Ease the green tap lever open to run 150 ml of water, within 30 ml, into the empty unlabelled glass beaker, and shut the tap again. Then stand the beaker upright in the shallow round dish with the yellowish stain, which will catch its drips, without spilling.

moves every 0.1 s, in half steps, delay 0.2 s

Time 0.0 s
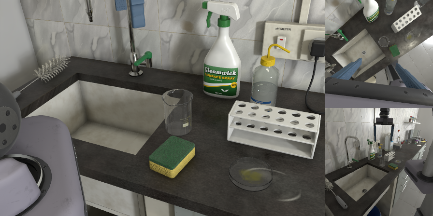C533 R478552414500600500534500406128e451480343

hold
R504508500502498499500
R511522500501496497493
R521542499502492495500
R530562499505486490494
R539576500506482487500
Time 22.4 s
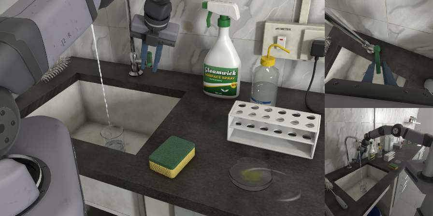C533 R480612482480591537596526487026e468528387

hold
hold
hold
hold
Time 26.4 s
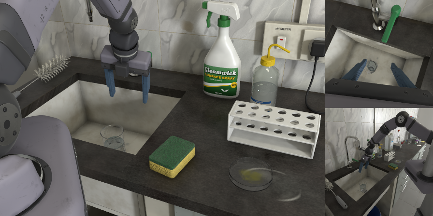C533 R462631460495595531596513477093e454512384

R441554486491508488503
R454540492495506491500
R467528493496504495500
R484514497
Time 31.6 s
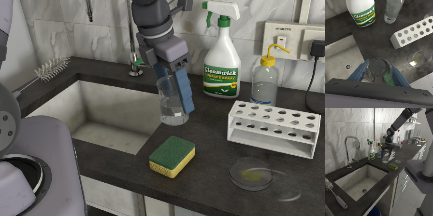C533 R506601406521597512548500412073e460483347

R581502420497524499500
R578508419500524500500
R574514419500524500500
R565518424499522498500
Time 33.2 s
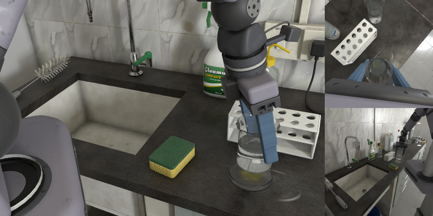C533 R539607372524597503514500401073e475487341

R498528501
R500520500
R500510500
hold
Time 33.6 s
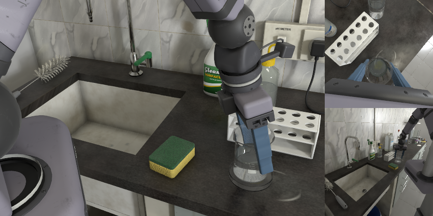C533 R539614373524597503514500401073e478489343

hold
R500502500501500502529
R500498500
R497486499
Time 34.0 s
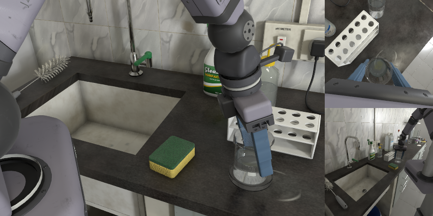C533 R539615373524597503514500401074e479489343

R493470498
R487450499
R482434498500500500504
R480420497
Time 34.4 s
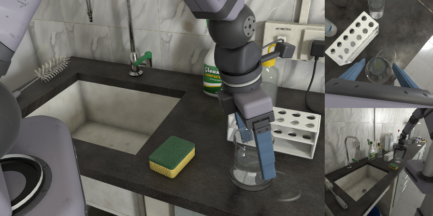C533 R538611372524597504514500401102e475486341

R478412498
R478414498
R482426498
R487446499
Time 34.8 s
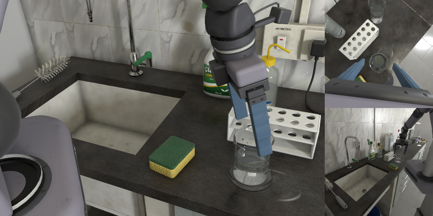C533 R534593372524597504514501401106e463480334

R491464499498500501503
R496482500
R500494500
hold
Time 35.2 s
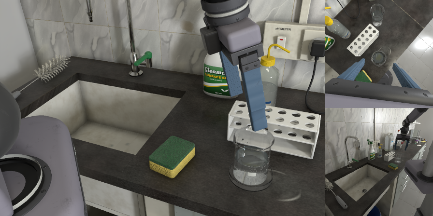C533 R531582371524597503514500401109e458478331

hold
R500500500
hold
hold
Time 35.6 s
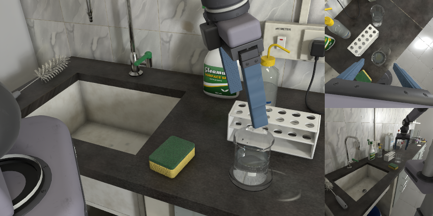C533 R531582371524597503514500401109e458478331

hold
hold
hold
hold
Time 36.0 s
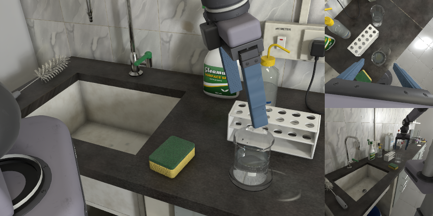C533 R531582371524597503514500401109e458478331

hold
hold
hold
hold
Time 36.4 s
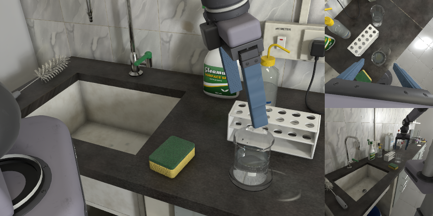C533 R531582371524597503514500401109e458478331

hold
hold
hold
hold
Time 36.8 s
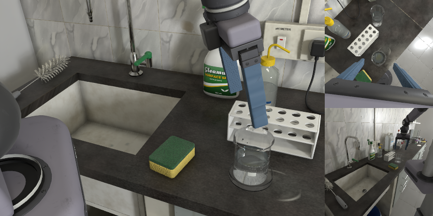C533 R531582371524597503514500401109e458478331

hold
hold
hold
hold
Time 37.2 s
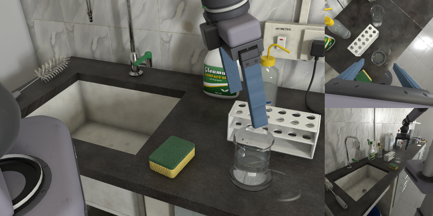C533 R531582371524597503514500401109e458478331

done
